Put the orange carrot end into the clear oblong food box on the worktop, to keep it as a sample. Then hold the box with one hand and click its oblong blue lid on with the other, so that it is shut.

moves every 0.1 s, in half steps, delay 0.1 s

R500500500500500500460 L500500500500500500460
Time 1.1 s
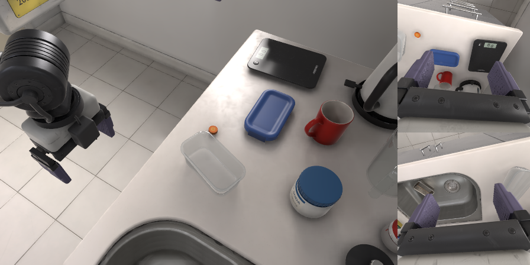C554 R453606320500600500553500585094e372572314 L517593427500600500553500585094e508559507

R507504506500494500460 L506508493500508500460
R517512514500488500460 L514522483500522500460
R526518523500480500464 L523538472500538500500
R533522529500474500500 L528546465500548500460
R540526535500468500500 L533554461500556500460
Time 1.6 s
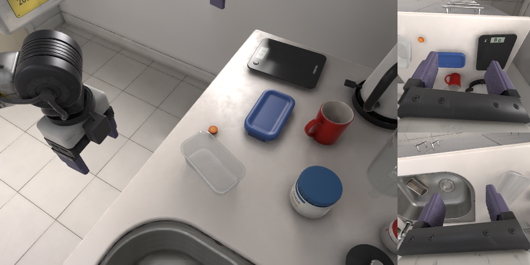C554 R457609323500600500543500590066e375573314 L521598423500600500568500573076e509561504

R546530539500464500500 L538558457500562500464
R549534541500462500500 L539560454499564498500e499530454
R551536545500460500500 L539562454499564498500e498528446
R552536547500458500500 L539562454499564498500
R554536546500458500500 L539562454500564500500
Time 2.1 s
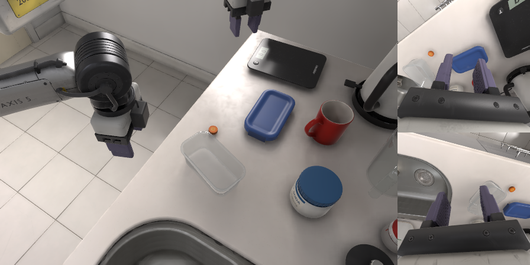C554 R469617334499600500511500599052e388576317 L530614411500600501597500526036e509570492

R551534545499460498500 L538562452500564500500
R548532542499462498500e550510523 L538560452499564498500
R543530538500466500500e548508524 L537558455497562499500
R539524533500470500500e540510521 L535554460497556499500
R532520527500476500500e531510519 L529546467499546498500
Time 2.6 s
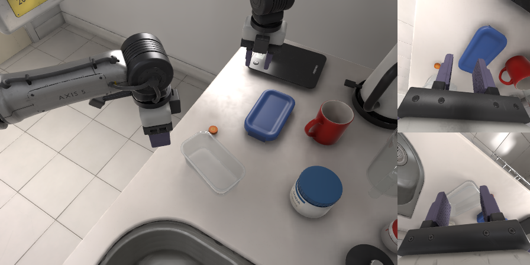C554 R481626345499600500477500597052e402580324 L540629400499600500595501470036e506579475

R523518522500480500500e524508513 L523536472499538498500
R515512513500488500500 L513522481499524498500
hold
hold
L501500502500500500500
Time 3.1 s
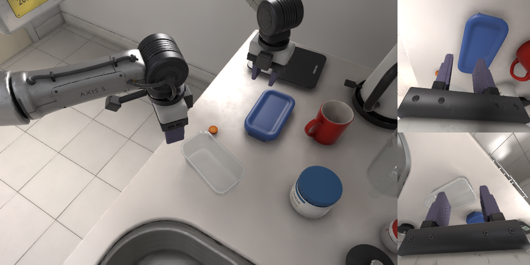C554 R486629349499600500465500594052e407581327 L544636395500600500586500449036e502584465

L500500500
R500500500
hold
hold
L497518493
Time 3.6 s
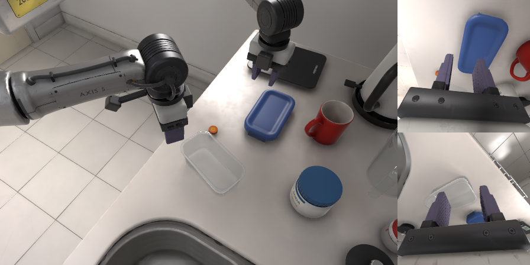C554 R486629349500600500465500594052e407581327 L544636395500600500586500448036e502584465

L493538484
L488554479500502500500
L488556479
L492560482
L494560487
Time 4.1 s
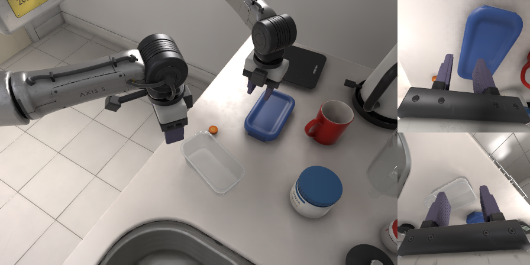C554 R486629349499600500465500594052e407581327 L542649390500600500585500448036e498592458

L497554493
L497542499
L500524500
hold
hold
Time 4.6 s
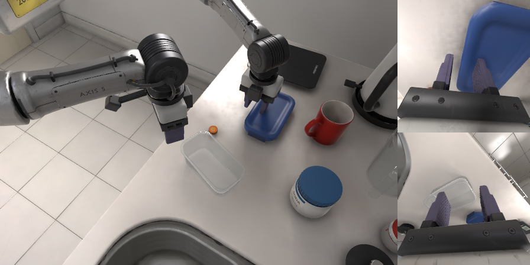C554 R486629349500600500465500594052e407581327 L541657389500600500585500448035e495597455

hold
L500502500500500500464
hold
hold
hold
hold
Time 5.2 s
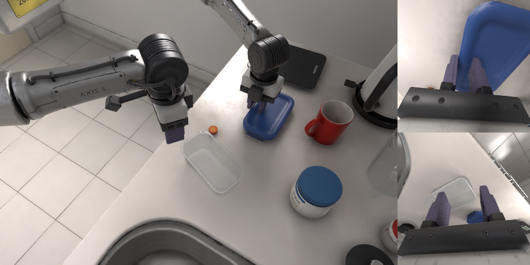C554 R486629349500600500465500594052e407581327 L542657389500600500585499448015e495597455

hold
hold
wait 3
R512482512502488499500 L498482501
R529462524502476499500 L498458501
R547444540499464498500 L503430501e516454517
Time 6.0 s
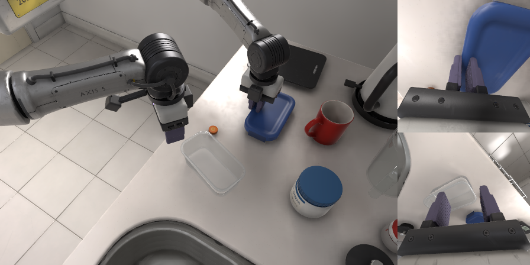C554 R487628349500600500462500593052e408581328 L541657389500600500585500448011e495596456

R559444548499456498500 L506416504
R568466557500448500500 L510406513
R568502559500446500500 L516408526
R559550552500454500500e556522556 L529422550
R543586538500466500500e539538542 L542446569
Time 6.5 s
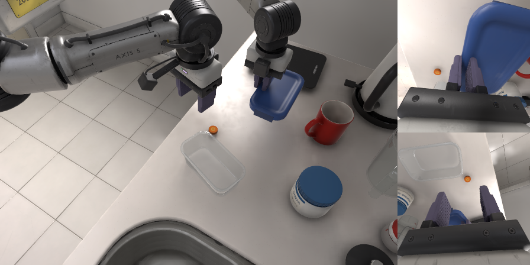C554 R503619363500600500426500567052e426578343 L544633393500600500585500448011e502582464

R528602523500478500500 L545472574
R518598516499484498500 L539490568
R512578512499490498500 L534496555e514488542
R510560508500492500500 L527500540e511494528
R506532504 L516500521e506500513
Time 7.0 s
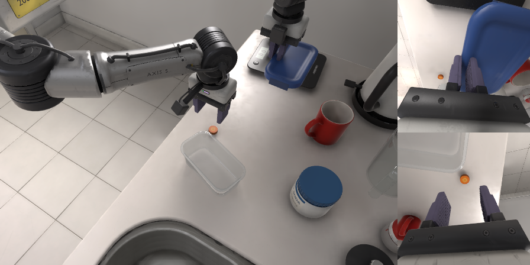C554 R509642369500600500415500553052e431590350 L554628410500600500585500448011e507580477

R502512499 Le502500504
hold
hold
R503520507
R506544513
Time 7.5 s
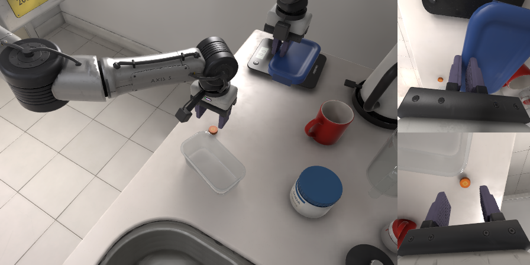C554 R510645369500600501415499552052e431591350 L555628412500600500585500448011e507580478

R504562514
R504564509
R502558505
R502546504
R500526500
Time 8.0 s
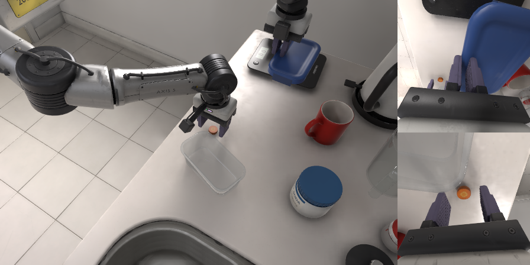C554 R511659372500600501415499552052e432599355 L555628412500600500585500448011e507580478

hold
hold
hold
R500500500499500498468
hold
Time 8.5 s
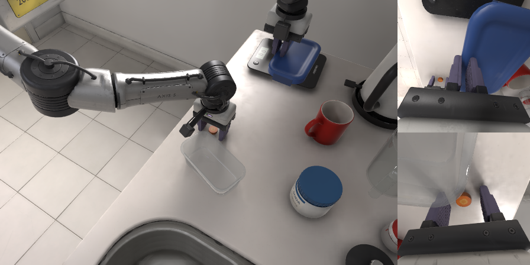C554 R511663372500600500415500552052e432601355 L555628412500600500585500448011e507580478

R500500500500500500500
hold
hold
hold
hold
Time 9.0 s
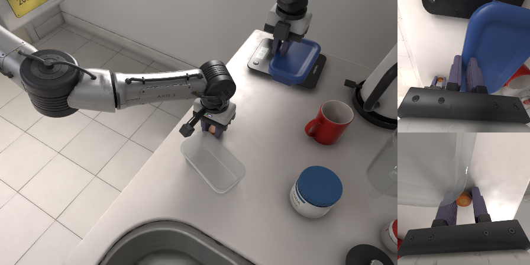C554 R511663372500600500415500552025e432601355 L555628412500600500585500448011e507580478

hold
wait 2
R500474500
R500446500e501468488
R502418499e500450485
R501406497e500444485
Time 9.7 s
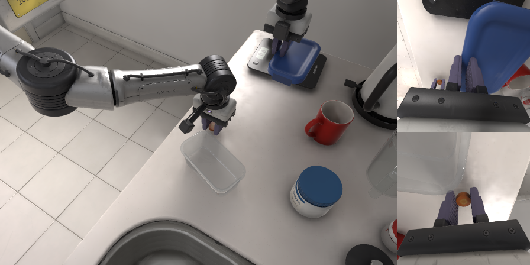C554 R511657372500600500415500552024e432598354 L555628412500600500585500448011e507580478

R498398490500504500500
R493410475501510502500
R487464447501520502500 L500498500
R482518421500530500500
R478520411500534500500
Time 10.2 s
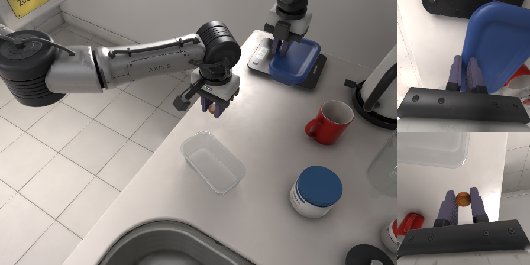C554 R509637364500600500420500561024e428587347 L556627412500600500585500448011e507580478

R480492417500532500500
R487492431500524500500e484490479
R491512451500518500500
R494518476
R497510493
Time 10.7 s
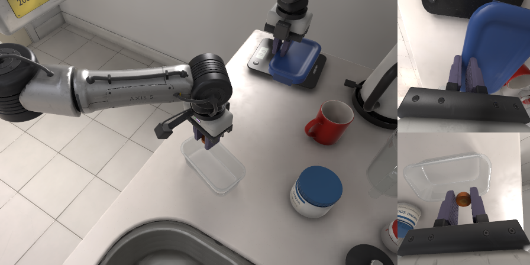C554 R506639347500600501435500576024e424587342 L555627411500600500585500448011e507580478

hold
hold
hold
R498526501
R498554501
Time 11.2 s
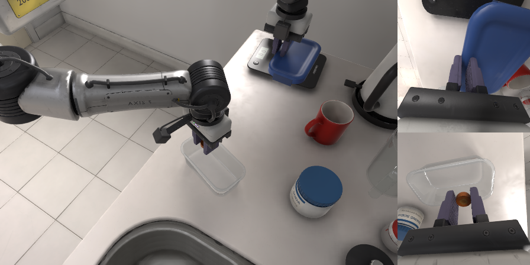C554 R505640346500600500436500577024e424589341 L555628412500600500585500448011e507580478

R496576502
R499580503
R500572500
R500556500
R500530500
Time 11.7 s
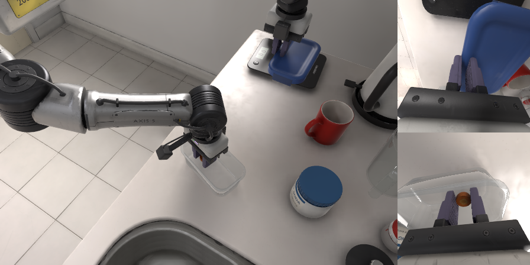C554 R505657346500600501436499577024e424597344 L555628412500600500585500448011e507580478

R500512500
hold
hold
R500498500500498500515
hold
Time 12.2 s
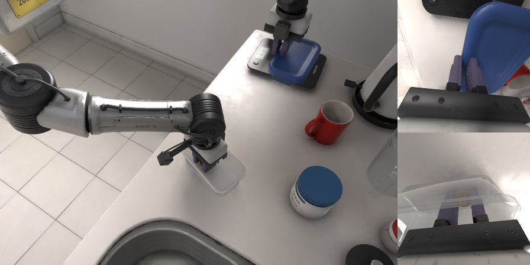C554 R505661346500600500436500577024e425600344 L555628412500600500585500448011e507580478

R500500500500500500500
hold
hold
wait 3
R500496500
R500484500e500484496
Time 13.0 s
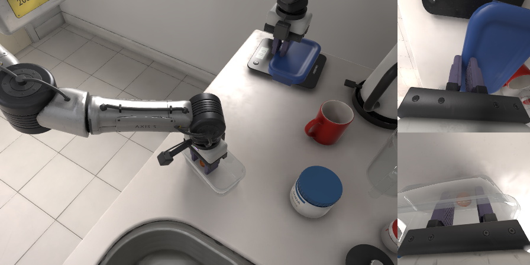C554 R505661346500600500436500577039e425600345 L555628412500600500585500448011e507580478

R500468500
R502448499
R502432499
R500416500
R499406498
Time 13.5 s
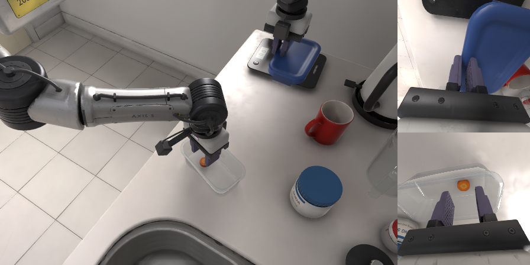C554 R505647346500600500436500577039e424592342 L555628412500600500585500448011e507580478

R499410498
R500424500e496456495
R501456502
hold
R500502500
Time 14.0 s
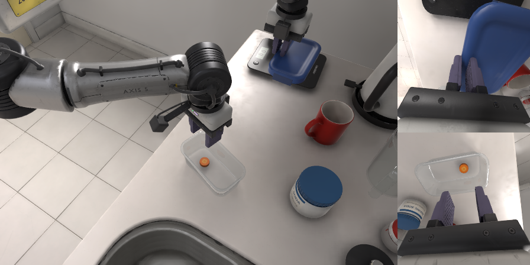C554 R505631346500600500436500577039e423583341 L555628412500600500585500448011e507579478

hold
B500500499
B500503493
B500507480
B500512465
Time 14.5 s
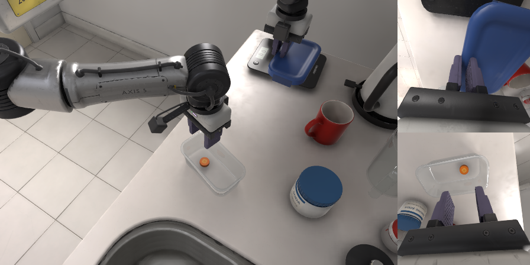C554 R504631345500600500437500578039e423583341 L555628410500600500585500447011e507579477

B500517451
B499521440
B497524431
B496526425
B495527424
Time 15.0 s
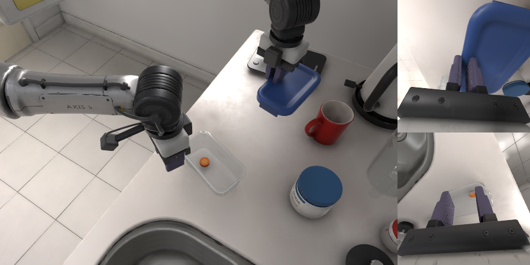C554 R483631331500600500454500589039e405583342 L546628384500600500572500431011e513579461

B494526425
B492524429
B492521436
B493517447
B494513459
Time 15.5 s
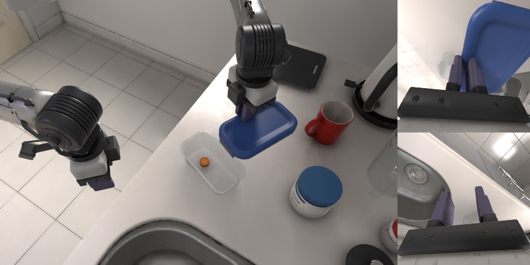C554 R449631321501600500480500598039e374583354 L524628355500600500551500414011e513579436

B495508473
B498503487
hold
hold
hold
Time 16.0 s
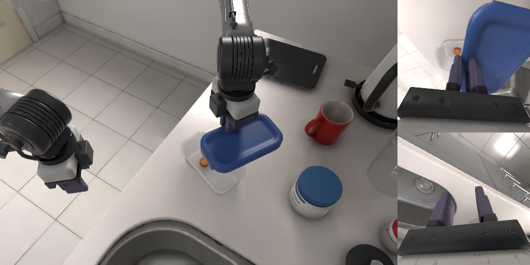C554 R442631320500600500485500599039e369583357 L519628350500600500546500411011e511579432

hold
hold
R500500500
hold
hold
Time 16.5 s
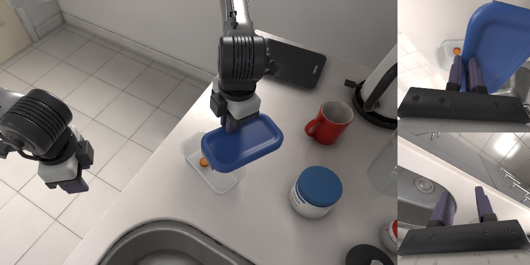C554 R442631320500600500485500599039e369583357 L519628350500600500546500411011e511579432

R516502517491488504540 L505502502500510500500
R535502533481472506540 L513502505500518500500
R554504550472458511540 L521504508499526498500
R564504559465452514540 L526506508499532498500
R572504566461448515540 L526506508499538498500
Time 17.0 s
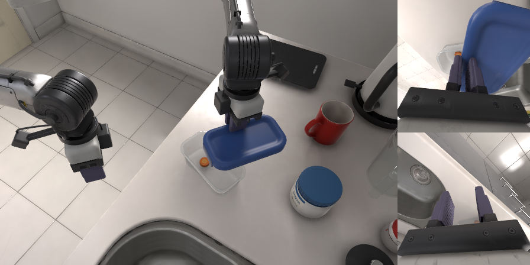C554 R452632329496598481459516590048e375582359 L523628352501600499530499404011e513580433

R574504567461446515540e558480522 L528506509499542498500
R575504569461444515538e560478526 L530508508499544498500
R574504567459442516500e562480529 L533508509500544500500
R571506565459442516500e558484531 L531508510500544500500
R567508560459444516500e559488533 L531506510499546498500
